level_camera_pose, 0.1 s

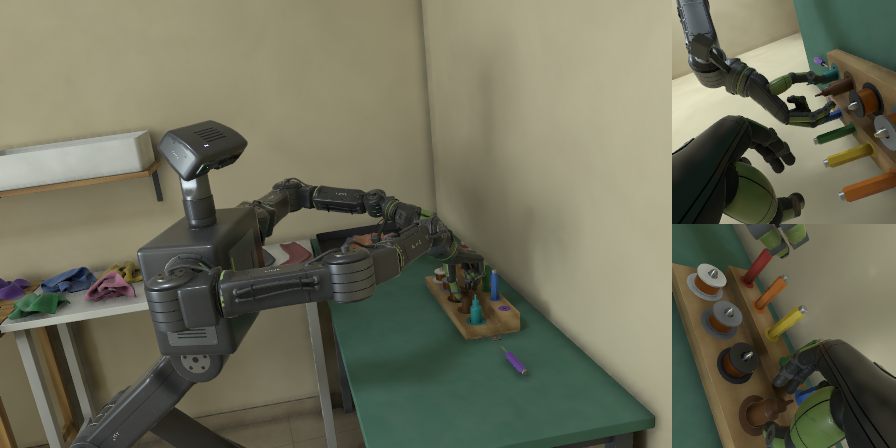R 246 584 1270, 13 99 0, 71 -9 70, 37, tips 15 21 124, 24 72 126, 6 73 125, -10 40 66, -21 39 59. L 227 488 1422, 93 34 -15, 13 9 99, 29, tips 15 -25 125, 24 -69 126, 7 -69 125, -10 -40 66, -21 -39 60. Base. Camera 663, -4 29 96, 99 12 0
R561646568513599500571491570037t500500500i500500500m500500500r500500500l500500500 L557622605593534485513509599029t500500500i500500500m500500500r500500500l500500500 B500500500

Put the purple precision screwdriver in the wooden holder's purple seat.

R561638566512599501573491568037
